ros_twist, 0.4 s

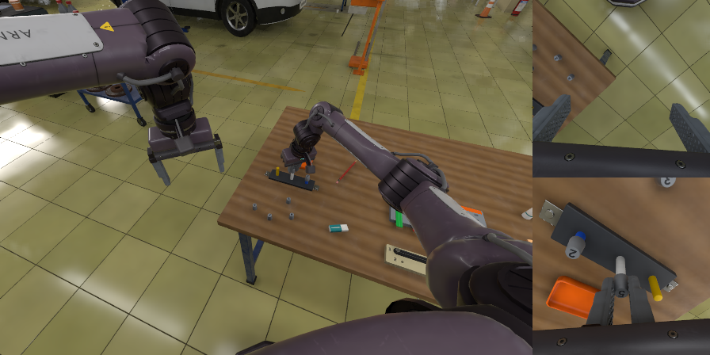R 653 -323 72, 26 0 -97, 0 100 0, 15. L 512 7 316, 0 0 -100, 0 100 0, 110. Camera 132 -29 690, 62 -22 -75, -34 -94 0

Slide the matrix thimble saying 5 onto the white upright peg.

right_twist: {linear: {x: 0.000, y: 0.001, z: -0.029}, angular: {x: 0.00, y: 0.00, z: 0.00}}
right_gripper: {position: 0.000}
left_twist: {linear: {x: 0.000, y: 0.000, z: 0.000}, angular: {x: 0.00, y: 0.00, z: 0.00}}
left_gripper: {position: 0.110}
